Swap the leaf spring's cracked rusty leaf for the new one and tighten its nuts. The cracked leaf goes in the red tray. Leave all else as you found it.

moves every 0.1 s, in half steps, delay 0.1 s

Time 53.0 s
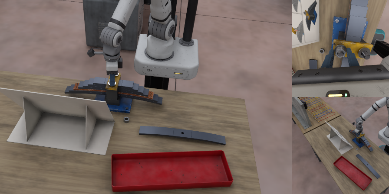C543 R475733523500600499501501600034e515618585

R500500500500620500500
R500500500501622503500
R499500502502622501500
R500500500500620500500
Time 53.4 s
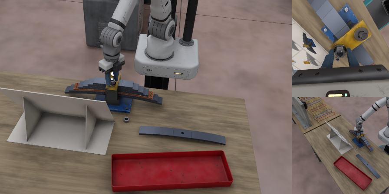C543 R475733523499600500575501566034e515618585

R500498500500620500500
R500498500499620502500
R500500500499620502500
R500500500499620502500
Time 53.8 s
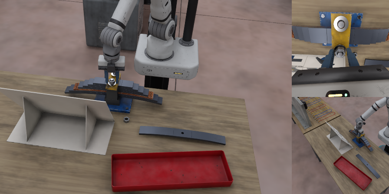C543 R475733523500600500599500489034e515618585

R499500502500620500500
R500500500500620500500
R500500500500620500500
R500500500500620500500
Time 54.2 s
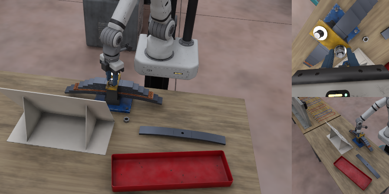C543 R475733523500600500559500419034e515618585

R500500500500620500500
R500500500499620502500
R500498500499620502500
R500498500499620502500
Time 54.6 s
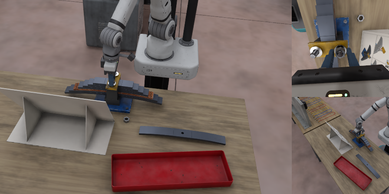C543 R475733523500600500490500400034e515618584

R500500500500620500500
R500500500500616500500
R500500500500598500500
R500500500499574502466
